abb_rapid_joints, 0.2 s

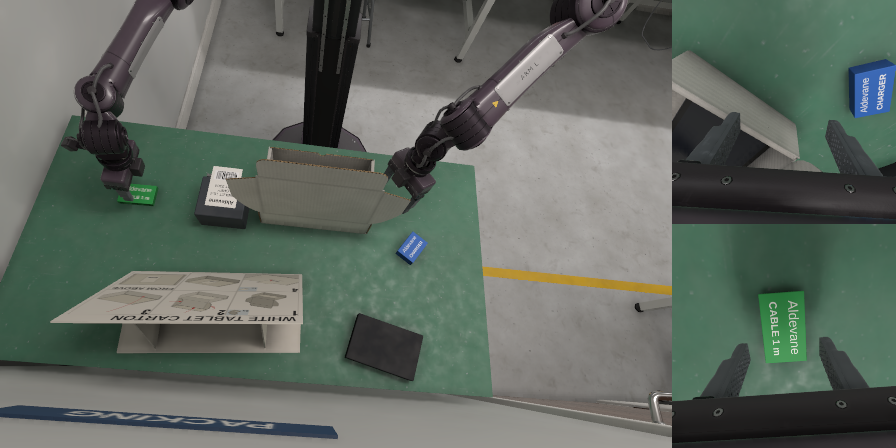R joints 13 23 10 57 -33 -69 -76, 471 -465 75, 0 -15 -99, -100 -4 1, 68. L joints 49 49 -88 91 -47 -23 65, 439 201 117, 14 -14 -98, 80 59 3, 84. Torso joints 944. Base. Camera 865 -12 931, -37 7 -93, -7 99 11
T_ROB_R: MoveAbsJ [12.8,22.9,10.3,57.1,-33.1,-69.0,-76.4], vmax, fine, tool0;
T_ROB_R: g_MoveTo 67.8;
T_ROB_L: MoveAbsJ [49.4,49.1,-87.8,90.5,-47.0,-22.7,65.0], vmax, fine, tool0;
T_ROB_L: g_MoveTo 83.9;
Set_torso [944.4];
Set_base [0.0,0.0,0.0];

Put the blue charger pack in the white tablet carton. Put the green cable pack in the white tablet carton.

T_ROB_R: MoveAbsJ [12.5,22.9,10.5,56.9,-32.7,-67.9,-76.3], vmax, fine, tool0;
T_ROB_R: g_MoveTo 86.2;
T_ROB_L: MoveAbsJ [48.3,52.5,-85.8,85.0,-42.1,-15.9,64.0], vmax, fine, tool0;
Set_base [-0.1,0.0,0.0];
